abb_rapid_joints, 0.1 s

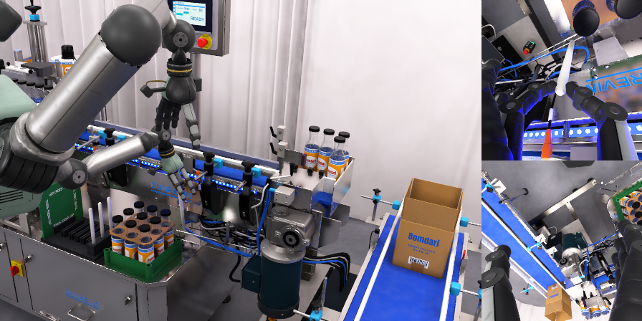R joints -29 146 61 110 -84 48 66, 446 -192 730, 0 1 -100, 0 100 1, 126, tips 0 -75 145, 23 74 147, 0 74 147, -23 74 147. L joints 33 -1 14 70 -8 -90 -96, 696 280 302, 24 -10 -96, 3 100 -9, 7, tips 0 12 144, 23 -78 145, 0 -12 145, -23 -77 145. Torso joints 813. Base. Camera -91 -1161 1146, 55 73 -40, 81 -59 4
T_ROB_R: MoveAbsJ [-29.4,146.4,61.3,109.6,-83.7,48.1,65.8], vmax, fine, tool0;
T_ROB_R: g_MoveTo 126.1;
T_ROB_R: Set_thumb [0.0,-75.3,145.1];
T_ROB_R: Set_index [23.0,73.6,146.7];
T_ROB_R: Set_middle [0.0,73.6,146.7];
T_ROB_R: Set_ring [-23.0,73.6,146.7];
T_ROB_L: MoveAbsJ [33.2,-1.0,14.0,70.4,-7.5,-89.8,-96.0], vmax, fine, tool0;
T_ROB_L: g_MoveTo 7.0;
T_ROB_L: Set_thumb [0.0,12.4,144.1];
T_ROB_L: Set_index [23.0,-78.2,144.7];
T_ROB_L: Set_middle [0.0,-12.3,145.5];
T_ROB_L: Set_ring [-23.0,-77.4,144.9];
Set_torso [813.1];
Set_base [0.0,0.0,0.0];

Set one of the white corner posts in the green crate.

T_ROB_L: MoveAbsJ [38.9,-0.7,15.6,60.9,-10.8,-90.9,-100.0], vmax, fine, tool0;
T_ROB_L: g_MoveTo 0.0;
T_ROB_L: Set_thumb [0.0,-9.0,133.1];
T_ROB_L: Set_index [23.0,-78.3,144.6];
T_ROB_L: Set_middle [0.0,19.7,126.6];
Set_base [-0.1,0.1,0.0];
